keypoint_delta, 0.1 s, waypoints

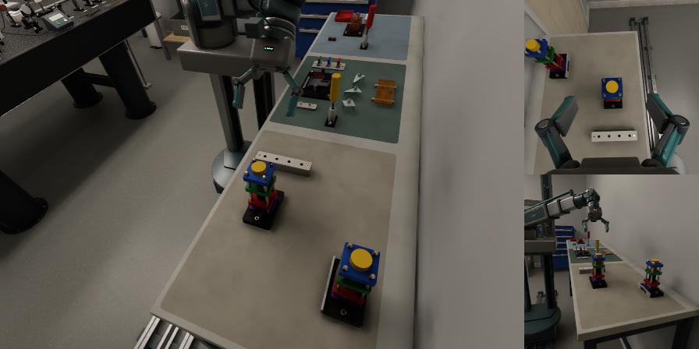R -25 309 434, -25 75 -61, -93 0 37, 96. Camera 572, -6 75 66, 100 8 0

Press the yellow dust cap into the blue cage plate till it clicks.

done
